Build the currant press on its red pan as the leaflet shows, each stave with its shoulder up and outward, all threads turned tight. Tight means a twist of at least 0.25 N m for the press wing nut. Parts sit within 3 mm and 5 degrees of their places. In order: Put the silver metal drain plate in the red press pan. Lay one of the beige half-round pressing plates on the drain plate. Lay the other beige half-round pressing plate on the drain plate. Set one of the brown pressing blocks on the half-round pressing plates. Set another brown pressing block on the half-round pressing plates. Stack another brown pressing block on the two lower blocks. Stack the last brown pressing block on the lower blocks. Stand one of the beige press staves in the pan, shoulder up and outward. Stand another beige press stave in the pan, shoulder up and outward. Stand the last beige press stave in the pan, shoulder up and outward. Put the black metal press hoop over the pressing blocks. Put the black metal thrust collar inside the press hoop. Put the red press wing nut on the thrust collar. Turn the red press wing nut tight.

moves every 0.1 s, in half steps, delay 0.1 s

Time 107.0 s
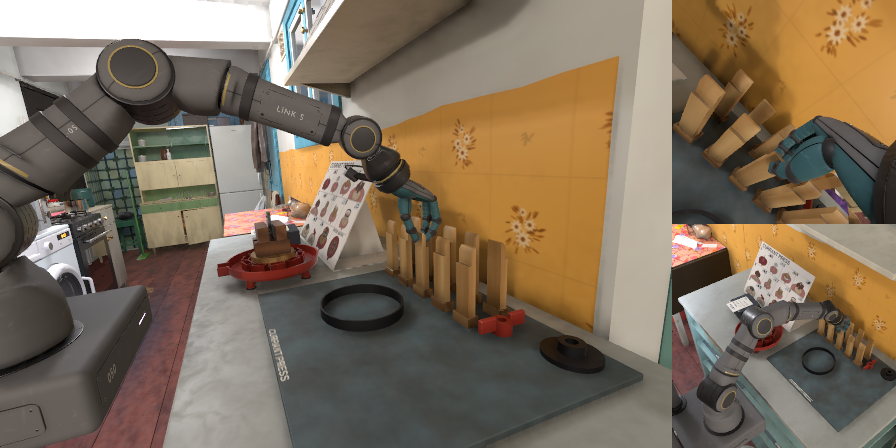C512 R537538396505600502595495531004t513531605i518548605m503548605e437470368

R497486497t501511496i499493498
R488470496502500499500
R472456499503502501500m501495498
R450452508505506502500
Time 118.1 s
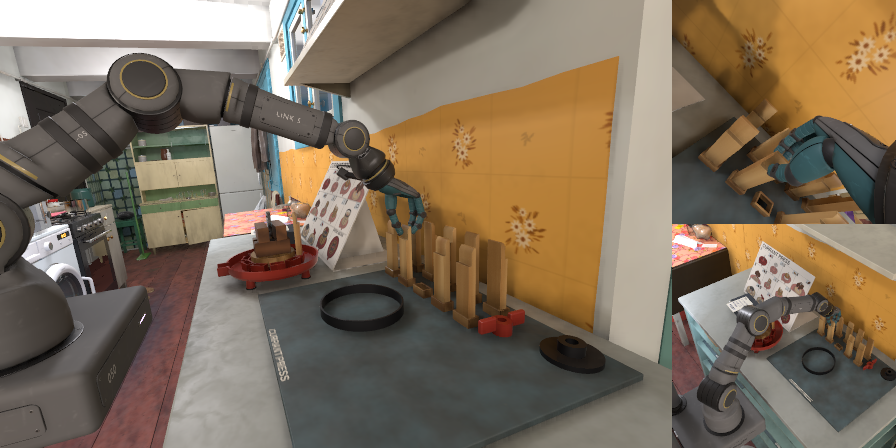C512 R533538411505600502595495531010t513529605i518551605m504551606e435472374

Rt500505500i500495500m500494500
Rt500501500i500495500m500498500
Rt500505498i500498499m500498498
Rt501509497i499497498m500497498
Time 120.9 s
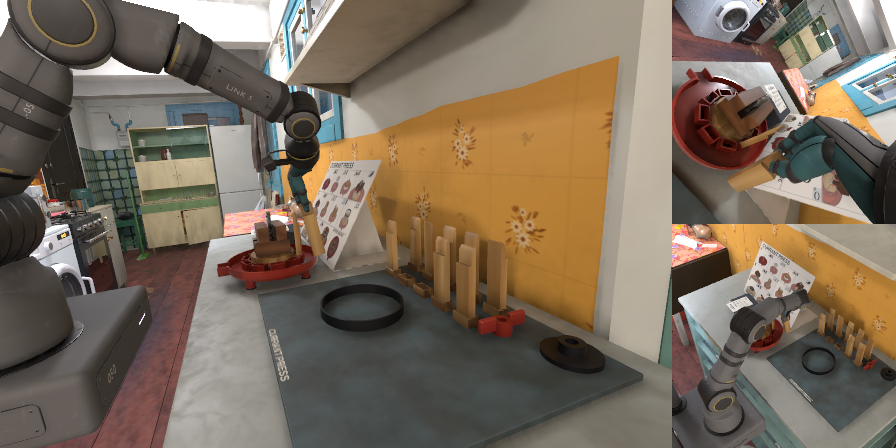C512 R481525428515597517460490591003t513532604i518548605m503548606e427456353

R449500501507430495500
R451498501507432495500
R458504500506444498500
R465510504504460499500
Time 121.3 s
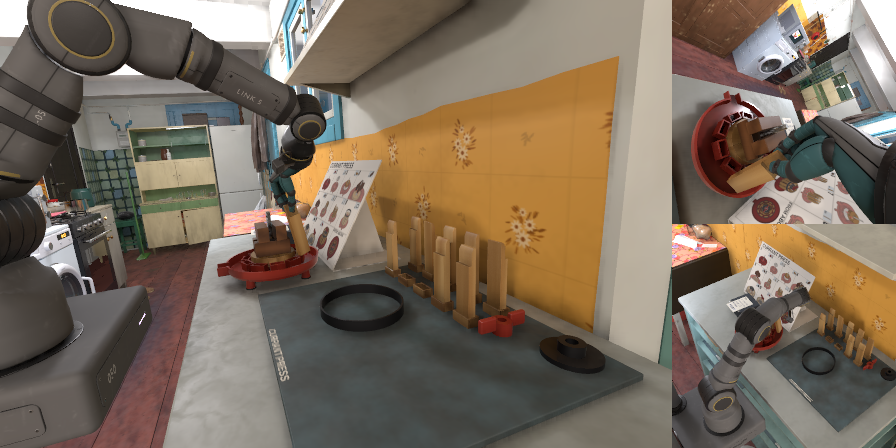C512 R472525429509596526427489567003t513532604i518548605m503548606e431459353

R476514504502476499500
hold
hold
Rt500511496m501495497
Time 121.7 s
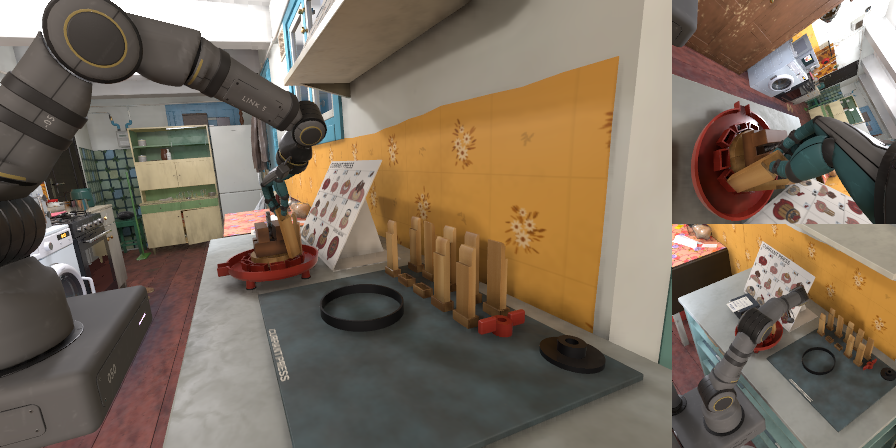C512 R468527429506596528418489556003t513532604i518548605m503548606e433460355

hold
hold
R497498499504496501500
R496500499506490500500
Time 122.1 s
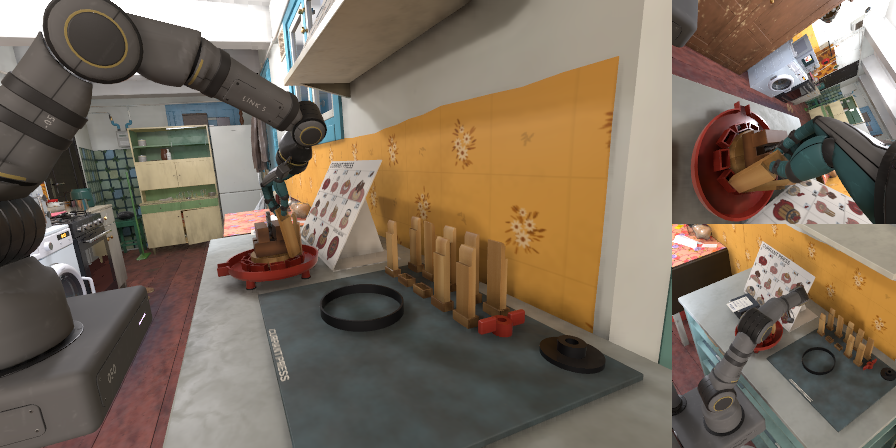C512 R468527429506596528418489556003t513532604i518548605m504548605e433460355

R496504499506490500500
R497510499
R499512498
R499512496
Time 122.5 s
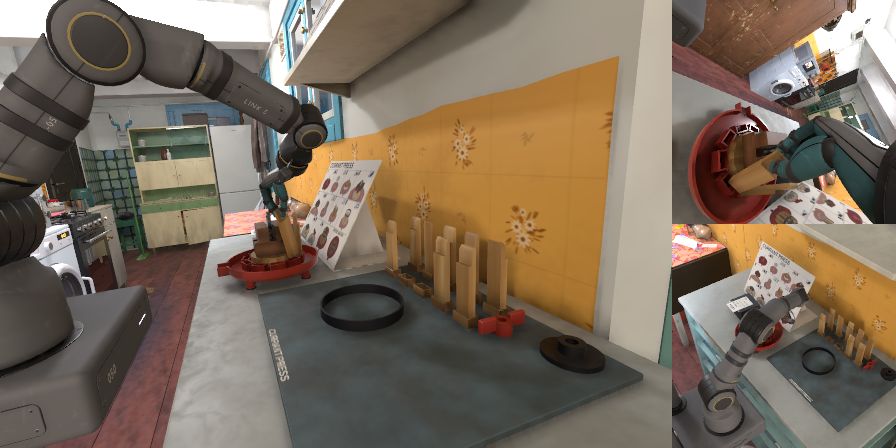C512 R467528430504595531415487552003t513532604i518548605m504548605e434461354

R497506497498500501500
R495502498494500500500
R497496503486500503500
R504494511480500509500
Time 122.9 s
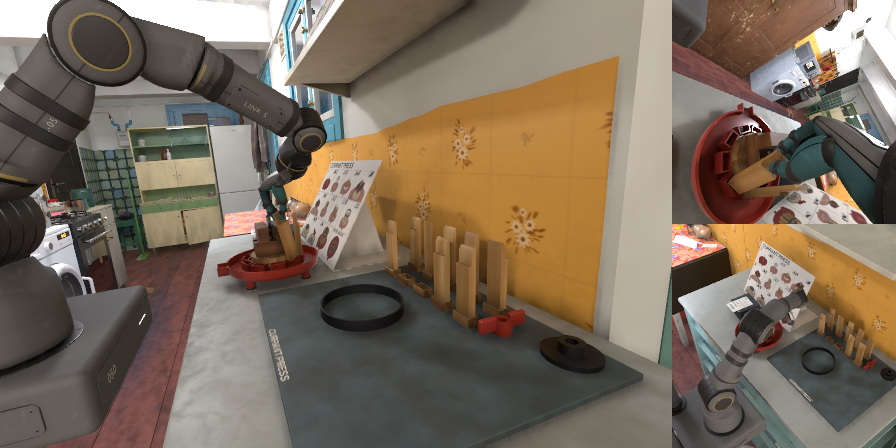C512 R466529429504596529415488552003t513532604i518548605m504548605e434461354

R511494517477500513500
R515496524476500515500
R516496526476500515500
R516498526475498513500
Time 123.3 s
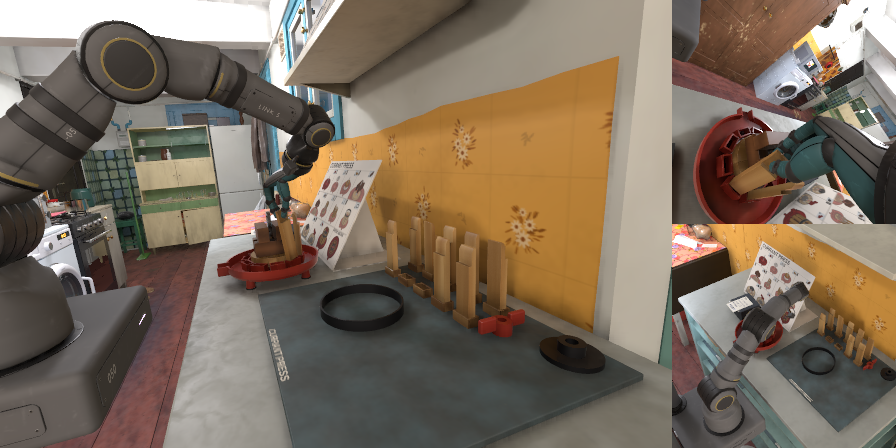C512 R467528432497599516416489553003t512532604i518548605m504548605e437465360

R512500521478500510500
R508504516483500506500
R503504509491500503500
hold
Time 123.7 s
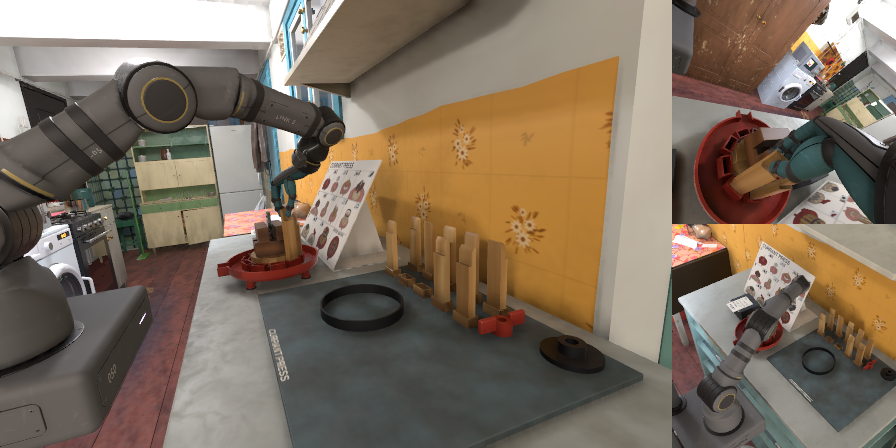C512 R469528435491600504416490554003t512532604i518548605m504548605e441474368

hold
Rt501511497i499492497m500495499
hold
hold
hold
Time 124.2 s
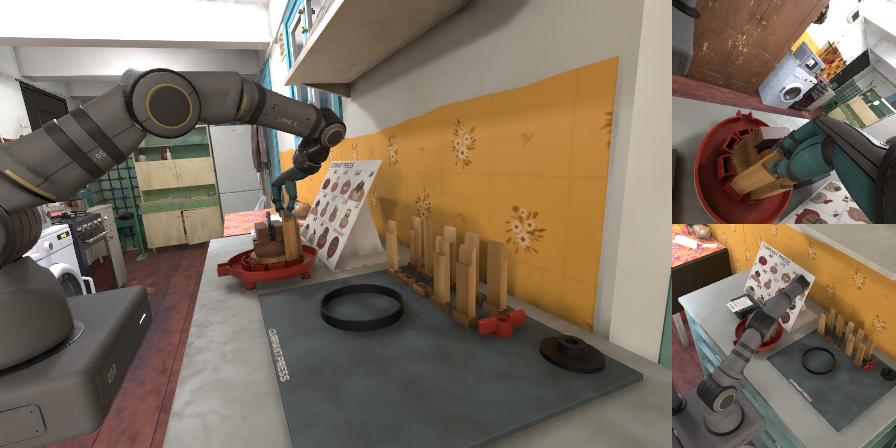C512 R469529436491600503416491554003t512531605i517548605m504547606e441476369

R502506499
R502514499
R502520499
R499520498
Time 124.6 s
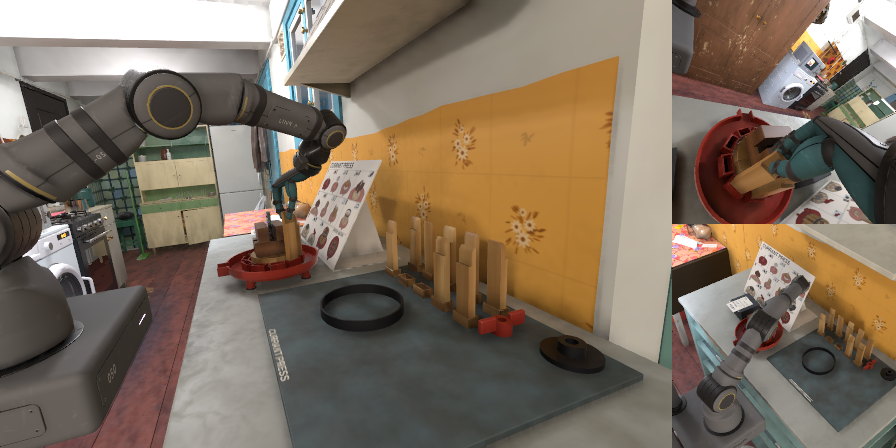C512 R469530436491600503416491554003t512531605i517548605m504547606e442476369

hold
R499506498
hold
hold
Rt501506498i500496499m500498499
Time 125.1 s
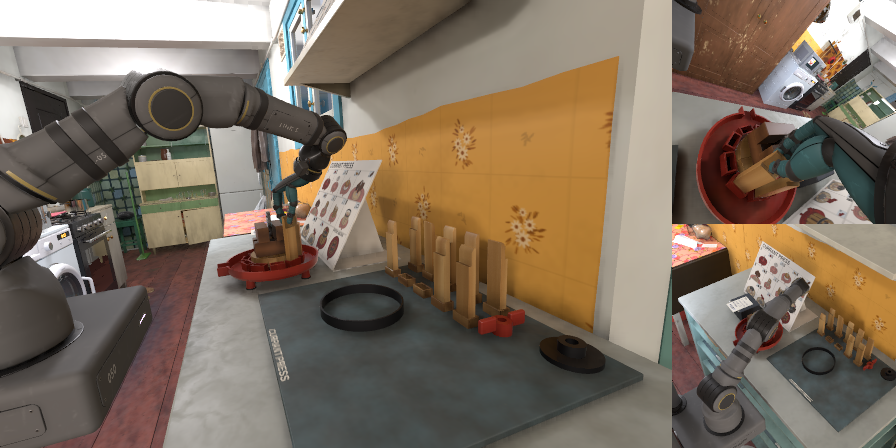C512 R469532436491600503416491554005t512530605i518548606m504548606e442476369

Rt499500500i500499500m500499500
Rt500499500i500501500m500501500
Rt500498500i500502500m500502500
Rt500498500i500503500m500503500
Rt500498500i500503500m500503500
Rt500494500i500506500m500506500
Rt500495499i500504499m500505499
Ri500502500
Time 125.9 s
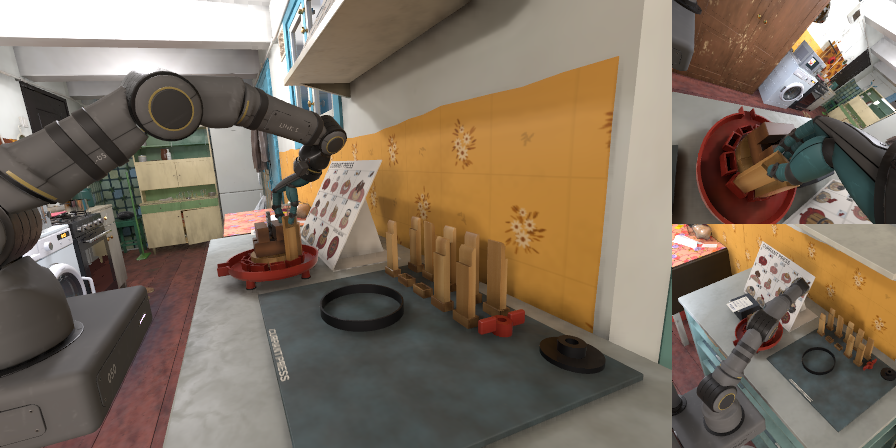C512 R469533436491600503416491554014t512526605i518553606m504553606e442476369

hold
Rm499500500
Rt501500500
R501490497
R501472497
R501448497501510502500
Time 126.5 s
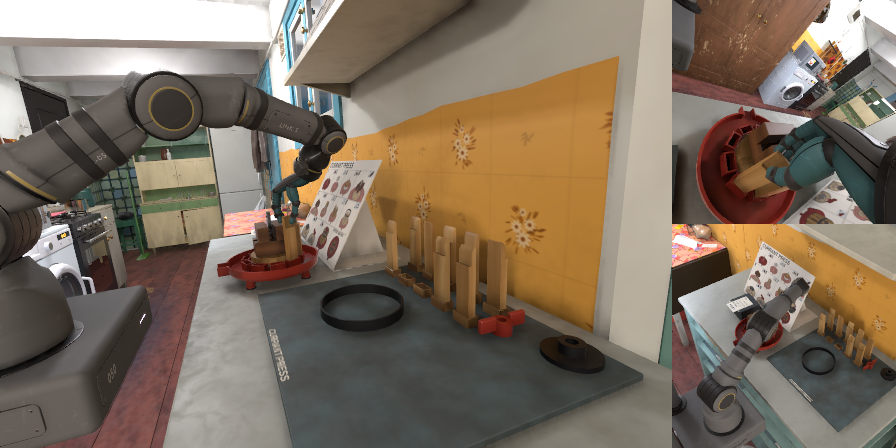C512 R469532436491600503416491554018t513524604i518554606m503555605e442476369

R503424497501526502500
R517420488501546502500
R540434475502558499500
R566460459502566499500
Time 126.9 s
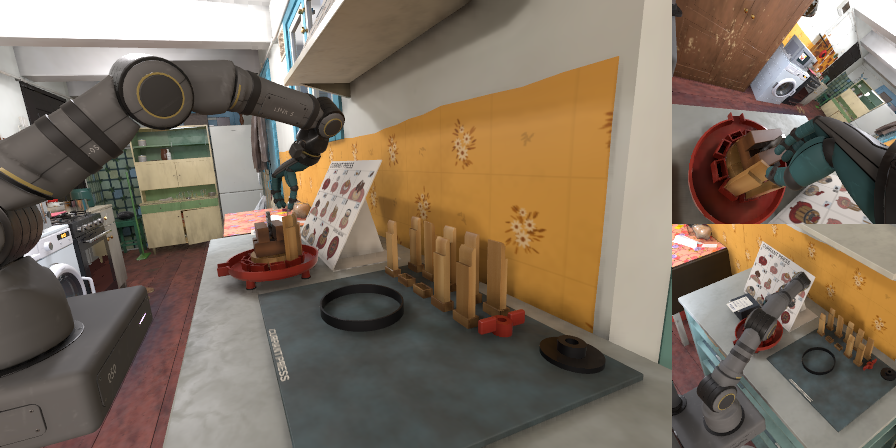C512 R470522436491599504424490564018t513524604i518554606m503555605e439471366

R586480450502568499500
R600492441503570501500
R607500438503570501500
R610506435502570499500
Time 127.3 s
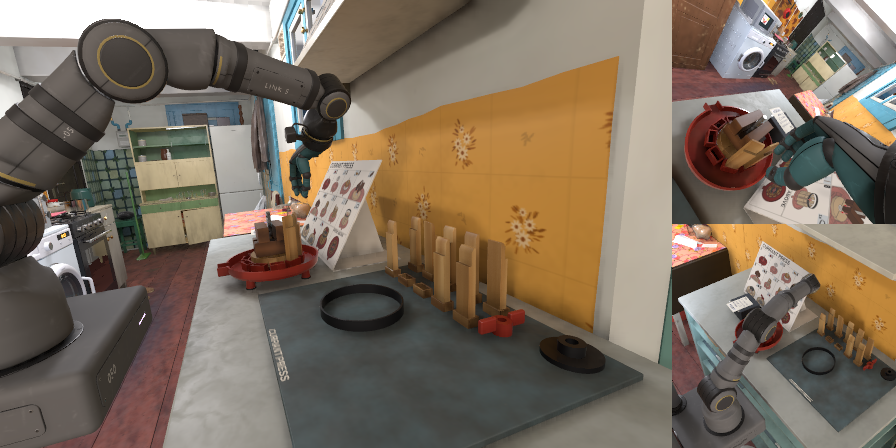C512 R483517429493599508454489588018t513524604i518554606m503555605e437465358

R612508434502570499500
R612508434501570497500
R612508434501570497500
R612508434501570497500
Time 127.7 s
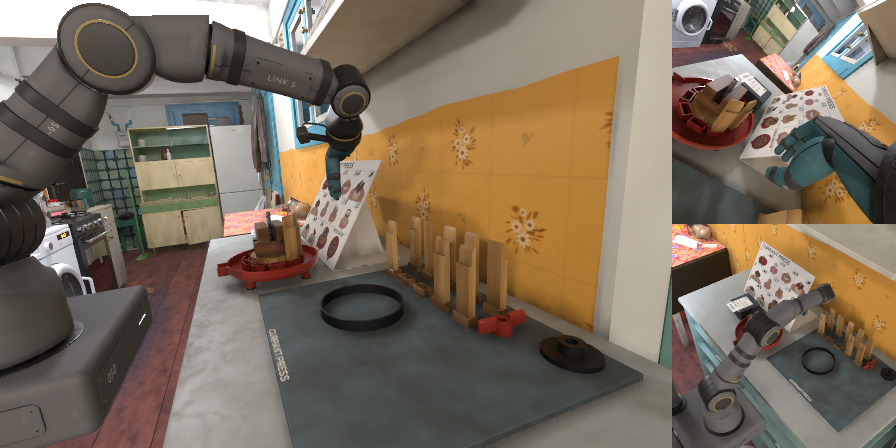C512 R502518418497599511493488599018t513524604i518554606m503555605e438465353

R611508437501570497500
R612508434501570497500
R613508436501570497500
R613508436501570497500
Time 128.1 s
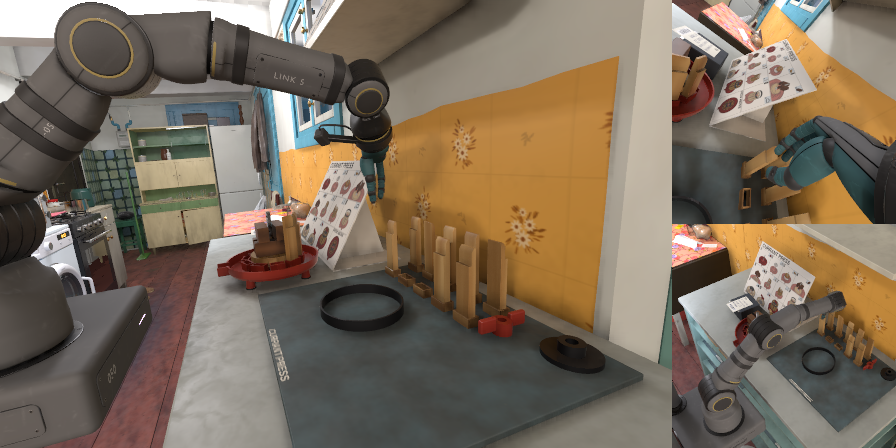C512 R521519407502599512533488594018t513524604i518554606m503555605e440466351

R611508437501570497500
R610510439499570498500
R605514443499570498500
R594522449499568496500
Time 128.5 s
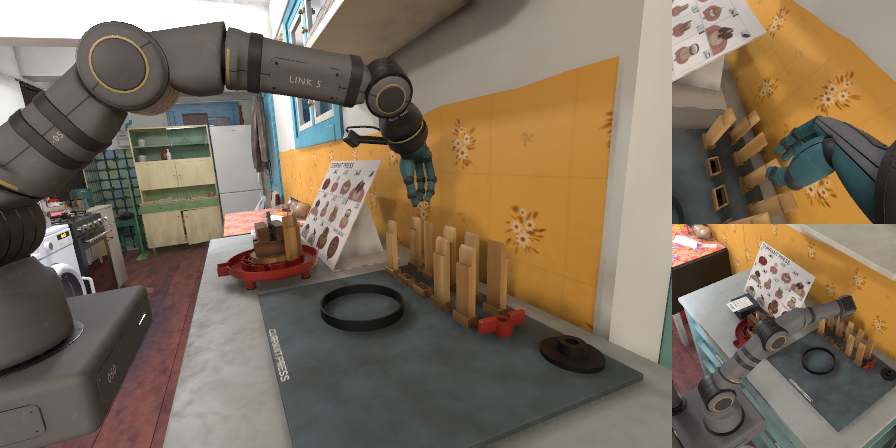C512 R540521396507599511567487573018t513524604i518554606m503555605e445472352

R580528456499566496500
R561532467499556496500
R538532482499542496500
R519526493499528498500
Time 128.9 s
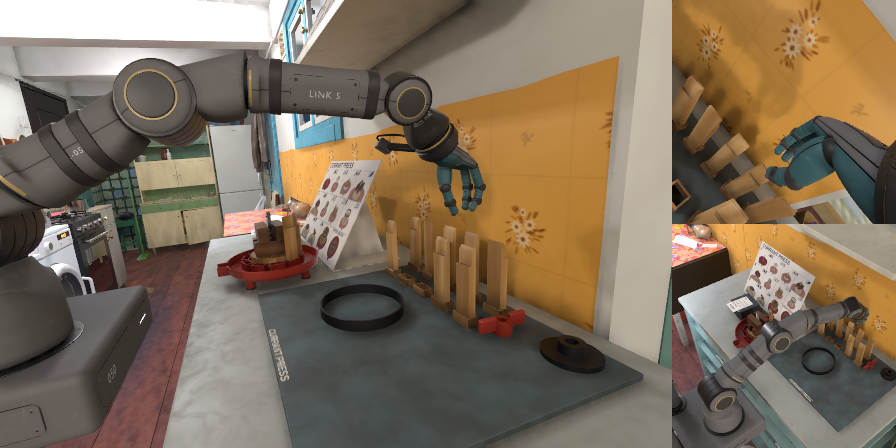C512 R554525387512599507590487542018t513524604i518554606m503555605e449481357

R506514500499514498500
hold
hold
hold
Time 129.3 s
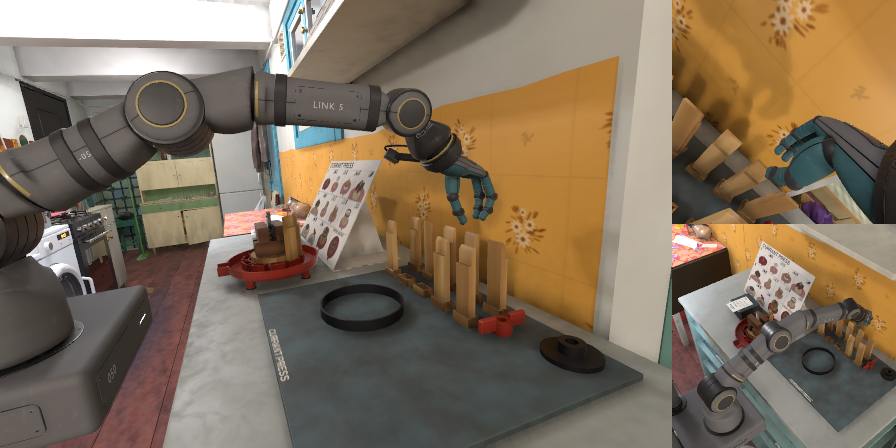C512 R557528387513599505594486531018t513524604i518554606m503555605e450483359

B500499500
B499490500
B499477500
B498466500
B498466500
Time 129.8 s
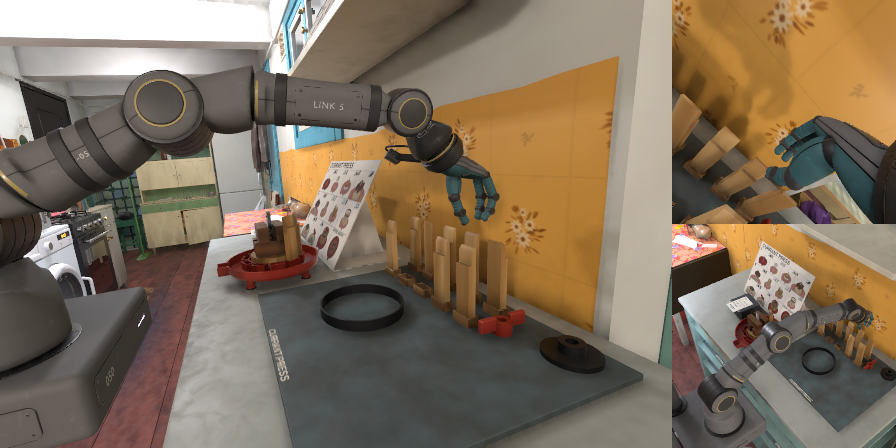C512 R557528384513599504594486531018t513524604i518554606m503555605e450483356

B498478500
hold
hold
hold
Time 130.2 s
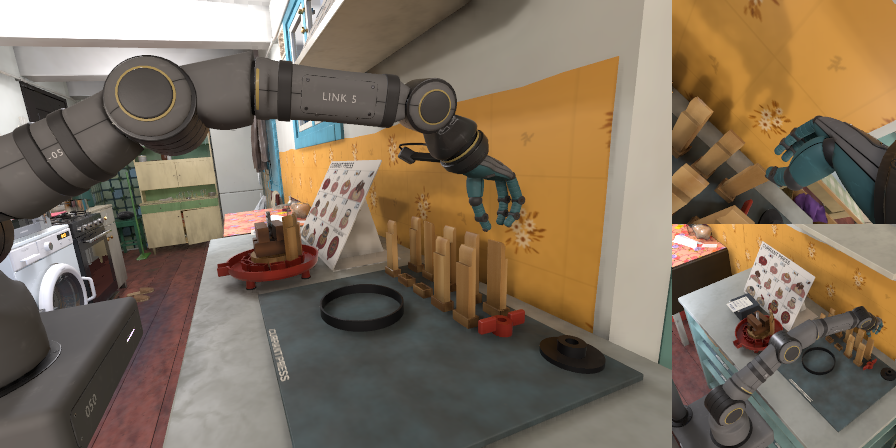C512 R560528373513599505594486531018t513524604i518554606m503555605e453483347

hold
R501518496
R501538497
R501554497
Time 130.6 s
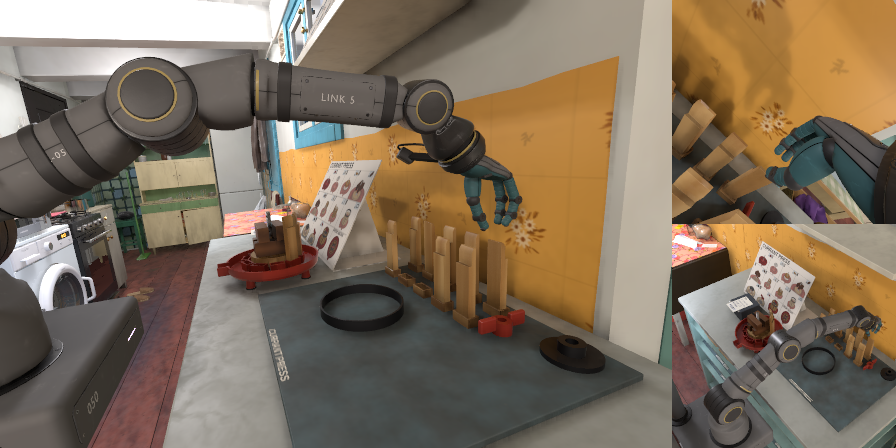C512 R560529374513599505594486531018t513524604i518554606m503555605e453483347

R503554497
R501536497
hold
R500504500
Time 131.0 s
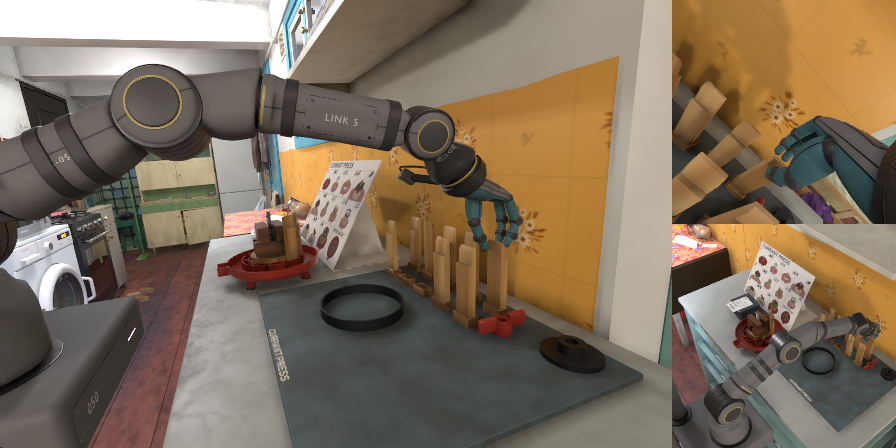C512 R560537374513599505594486531018t513524604i518554606m503555605e454484347

hold
hold
Rt500502500i500496500m500497500
Rt500505500i500494500m500494500
Ri500494500
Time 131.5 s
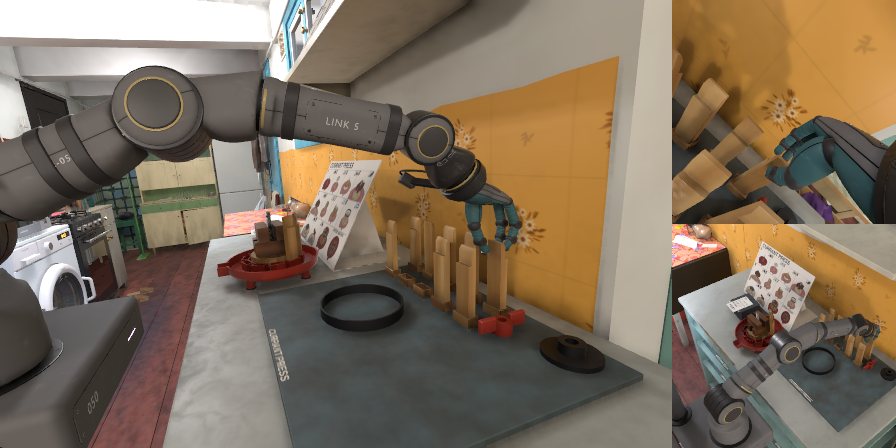C512 R560538374513599505594486531016t513524604i518553606m503554606e454485347

Rt500504500i500493500m500494500
Rt500504500i500493500m500494500
Rt500504500i500494499m500494499
Rt500501500i500496499m500498500
